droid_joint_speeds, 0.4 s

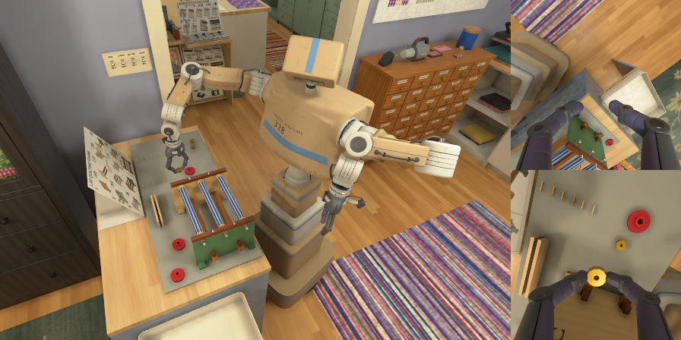R joints 107 36 -124 82 -67 16 -46, 450 -348 152, 0 0 -100, -100 -3 0, 22, tips 0 -19 146, 0 20 146. L joints 149 57 -123 132 -81 24 16, 319 353 319, 17 0 -99, 79 60 14, 34, tips 0 26 146, 0 -25 147. Torso joints 514. Base. Camera 899 618 1116, -51 -52 -69, -74 68 3

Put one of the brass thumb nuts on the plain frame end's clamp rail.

[0.40, -0.17, -0.06, 0.09, -0.14, 0.31, -1.12, 0.95, 0.000, 0.000, 0.000, 0.000, 0.000, 0.000, 0.00, 0.00, 0.00, 0.00, 0.00, 0.00, 0.00, 0.73, 0.000, 0.000, 0.000, 0.000, 0.000, 0.000, 0.000, 0.000, 0.000, 0.000]
